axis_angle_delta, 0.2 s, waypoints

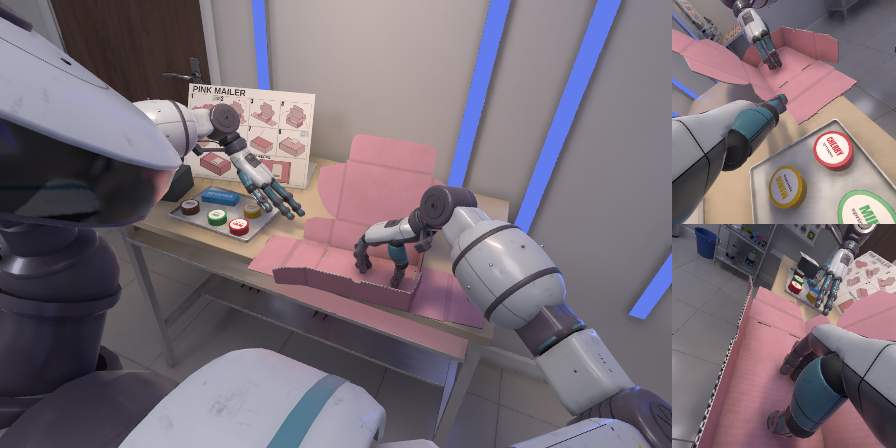R 723 -98 823, 0 0 -100, 22 98 0, 59, tips 21 18 154, 30 98 155, 6 98 154. L 814 297 834, 0 4 -100, 0 100 4, 33, tips 72 -128 91, 37 -174 123, 6 -189 126. Base. Camera 43 -249 1445, 76 30 -58, 39 -92 4

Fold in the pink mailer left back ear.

right position: 0.0 -0.1 -1.4; rotation: 1.00 -0.05 -0.07 1.4; gripper: 5.6; thumb: 0.2 0.3 0.0; index: 0.0 -0.1 -0.1
left position: 3.0 -2.6 -2.4; rotation: -0.99 -0.15 0.00 3.4; gripper: 3.4; thumb: 0.0 0.1 0.0; index: 0.0 -0.3 -0.3; middle: 0.0 0.0 0.0
base: 0.0 0.0 0.0
